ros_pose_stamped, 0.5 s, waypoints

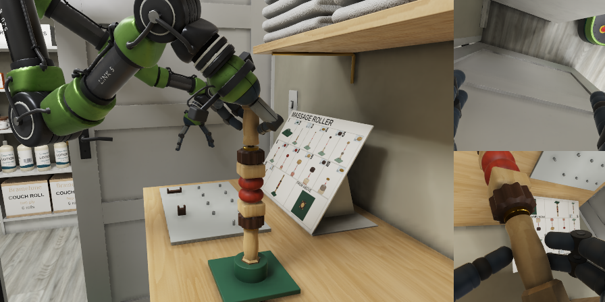R 445 -513 293, 58 39 -71, -31 92 25, 28, tips 0 -24 129, 12 23 131, -12 21 131. L 637 241 108, 0 0 -100, -100 0 0, 126, tips 0 75 145, 12 -74 147, -12 -74 147. Base. Camera 141 -995 378, 45 87 -22, 89 -46 -1
right_pose: {position: {x: 0.4451, y: -0.5135, z: 0.2927}, orientation: {x: -0.103, y: 0.920, z: 0.175, w: 0.336}}
right_gripper: {position: 0.0284}
right_thumb: {thumb_x: 0.0000, thumb_y: -0.0238, thumb_z: 0.1288}
right_index: {index_x: 0.0115, index_y: 0.0225, index_z: 0.1308}
right_middle: {middle_x: -0.0115, middle_y: 0.0208, middle_z: 0.1307}
left_pose: {position: {x: 0.6366, y: 0.2412, z: 0.1075}, orientation: {x: 0.707, y: -0.708, z: -0.001, w: 0.001}}
left_gripper: {position: 0.1261}
left_thumb: {thumb_x: 0.0000, thumb_y: 0.0752, thumb_z: 0.1454}
left_index: {index_x: 0.0115, index_y: -0.0741, index_z: 0.1465}
left_middle: {middle_x: -0.0115, middle_y: -0.0741, middle_z: 0.1465}
base: {forward: 0.0000, left: 0.0000, turn_left: 0.000}

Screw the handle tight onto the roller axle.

right_pose: {position: {x: 0.4397, y: -0.5134, z: 0.2950}, orientation: {x: -0.378, y: 0.843, z: 0.268, w: 0.274}}
right_gripper: {position: 0.0290}
right_thumb: {thumb_x: 0.0000, thumb_y: -0.0228, thumb_z: 0.1288}
right_index: {index_x: 0.0115, index_y: 0.0226, index_z: 0.1307}
right_middle: {middle_x: -0.0115, middle_y: 0.0228, middle_z: 0.1307}
left_pose: {position: {x: 0.6367, y: 0.2404, z: 0.1078}, orientation: {x: 0.707, y: -0.708, z: -0.001, w: 0.001}}
base: {forward: 0.0000, left: -0.0001, turn_left: -0.001}
